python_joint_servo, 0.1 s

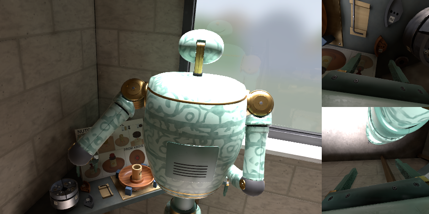R joints -25 4 -18 109 25 -98 49, 179 -157 39, 0 1 -100, 0 100 1, 110. L joints -43 32 27 106 62 -79 44, 152 518 99, 11 8 -99, -56 83 0, 80. Torso joints 504. Base. Camera -941 53 953, 92 8 -38, 11 -99 5
right.servo_j([-0.445, 0.061, -0.323, 1.900, 0.436, -1.714, 0.852])
right.gripper.move(0.110)
left.servo_j([-0.744, 0.557, 0.471, 1.846, 1.083, -1.387, 0.769])
left.gripper.move(0.080)
torso.move(0.504)
base.move(0.000, 0.000, 0.000)

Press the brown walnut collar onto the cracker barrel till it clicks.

right.servo_j([-0.445, 0.060, -0.322, 1.901, 0.436, -1.717, 0.853])
left.servo_j([-0.681, 0.620, 0.519, 1.617, 1.221, -1.418, 0.748])
base.move(0.000, 0.000, -0.001)
